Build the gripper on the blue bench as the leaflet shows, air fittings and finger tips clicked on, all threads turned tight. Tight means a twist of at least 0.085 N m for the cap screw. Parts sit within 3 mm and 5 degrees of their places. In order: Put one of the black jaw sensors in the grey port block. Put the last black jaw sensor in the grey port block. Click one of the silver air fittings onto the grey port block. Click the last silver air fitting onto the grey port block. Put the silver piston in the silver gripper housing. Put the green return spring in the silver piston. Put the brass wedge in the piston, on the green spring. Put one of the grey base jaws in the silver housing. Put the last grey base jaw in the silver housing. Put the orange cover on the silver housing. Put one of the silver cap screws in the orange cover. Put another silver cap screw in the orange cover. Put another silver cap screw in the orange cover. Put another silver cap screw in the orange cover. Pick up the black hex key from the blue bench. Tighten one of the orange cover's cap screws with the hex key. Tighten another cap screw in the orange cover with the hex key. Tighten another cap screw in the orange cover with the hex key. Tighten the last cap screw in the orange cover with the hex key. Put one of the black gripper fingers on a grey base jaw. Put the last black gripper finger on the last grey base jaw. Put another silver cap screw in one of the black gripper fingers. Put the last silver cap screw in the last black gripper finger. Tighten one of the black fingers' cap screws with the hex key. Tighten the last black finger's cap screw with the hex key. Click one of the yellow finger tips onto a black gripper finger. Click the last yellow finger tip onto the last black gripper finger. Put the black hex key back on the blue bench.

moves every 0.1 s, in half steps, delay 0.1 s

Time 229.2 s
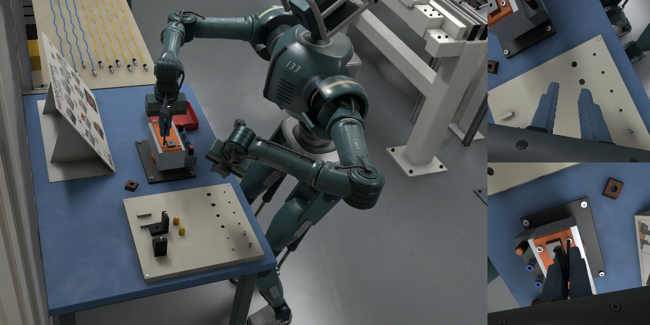C541 R471756568499600499404499472005e475707644 L514754532483588545591531473024e592706478

R500484500500458500500
R500484500500426500500
R500494500500400500500
R499500498500388500500
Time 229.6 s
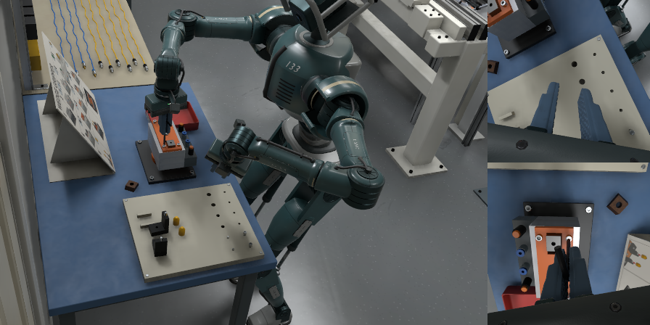C541 R471754568499600500424499435005e475706644 L514754532484588545591531473024e592706478

R499500498498386501500
R502500499498388501500
R503500501500386500500
R500500500500384500500
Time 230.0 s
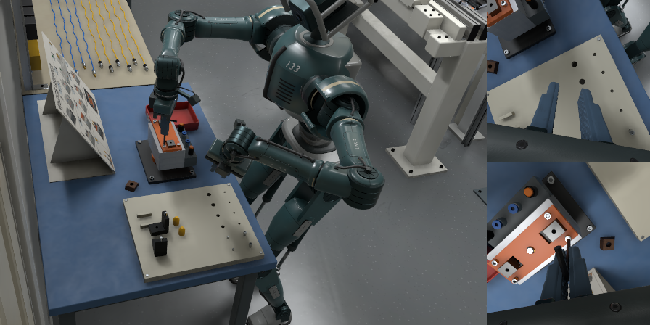C541 R472754568499600500499500400005e476707643 L513754532483588545591531473024e592706478

R500500500500384500500
R500500500498386501500
R502500499498386501500
R500500500500386500500
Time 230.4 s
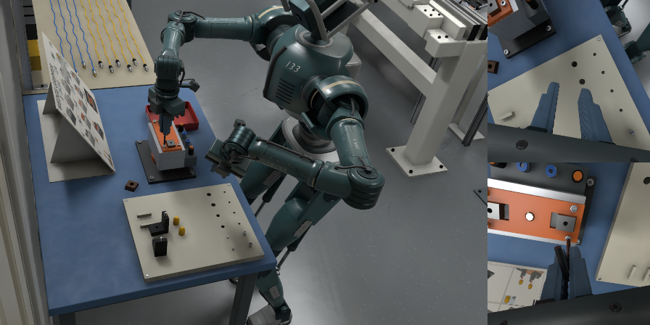C541 R472754568499600500577500436005e476707643 L513754532483588545591531473024e592706478

R500500500500388500500
R500500500500386500500
R500500500500384500500
R500500500500386500500
